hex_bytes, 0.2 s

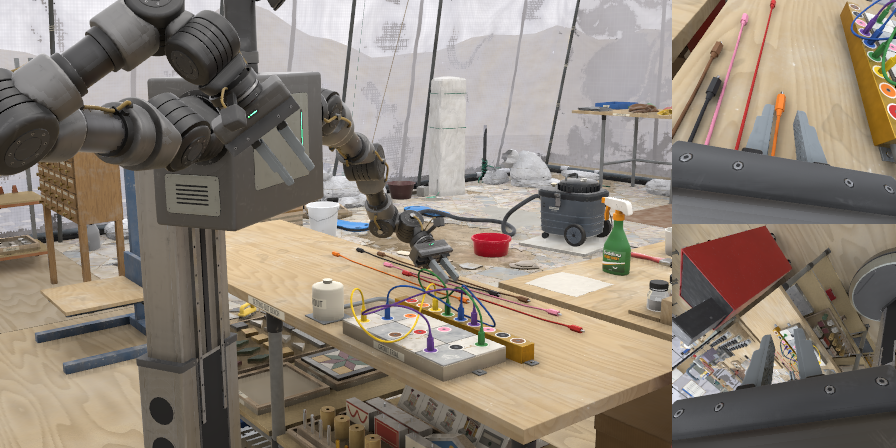R -59 157 1096, 54 80 26, -82 57 -8, 24. L 296 601 2071, 45 53 -72, -85 0 -53, 25. Base. Camera 659, 0 21 98, 100 2 0

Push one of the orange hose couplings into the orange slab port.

800800800800800800C7F7E97F87F5800800800C67800800800
